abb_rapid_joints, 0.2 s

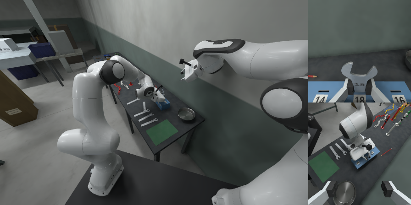R joints 26 13 -2 99 49 55 84, 644 9 365, 3 69 -72, 99 6 11, 80. L joints -15 38 30 110 121 33 20, 723 155 104, 62 -71 -34, -75 -66 0, 19. Camera -84 22 741, 71 20 -68, 27 -96 0
T_ROB_R: MoveAbsJ [26.3,13.2,-1.5,99.2,48.6,55.1,84.2], vmax, fine, tool0;
T_ROB_R: g_MoveTo 80.0;
T_ROB_L: MoveAbsJ [-15.2,37.7,29.9,109.6,121.3,33.2,20.0], vmax, fine, tool0;
T_ROB_L: g_MoveTo 19.3;

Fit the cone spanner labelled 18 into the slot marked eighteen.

T_ROB_L: g_MoveTo 32.5;
